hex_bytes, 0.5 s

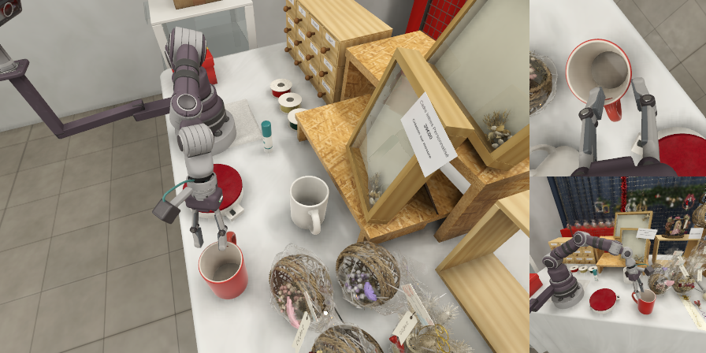R -134 466 248, -6 93 -35, -99 0 15, 32. Camera 588, -6 77 64, 100 8 0

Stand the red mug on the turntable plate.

65772076182351979BA7E
